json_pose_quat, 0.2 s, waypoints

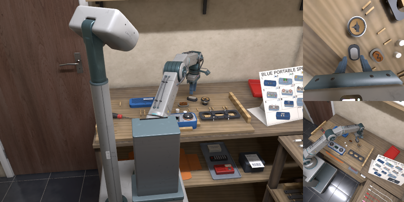R 657 -324 86, 0 1 -100, -82 57 0, 41. Base. Camera -734 58 820, 87 -7 -49, -10 -99 -2
{"arm": {"position": [0.657, -0.324, 0.086], "rotation": [0.004, -0.462, 0.887, 0.004], "gripper": 0.041}, "base": [0.000, 0.000, 0.000]}

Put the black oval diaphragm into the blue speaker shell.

{"arm": {"position": [0.654, -0.325, 0.059], "rotation": [0.003, -0.469, 0.883, 0.001]}}
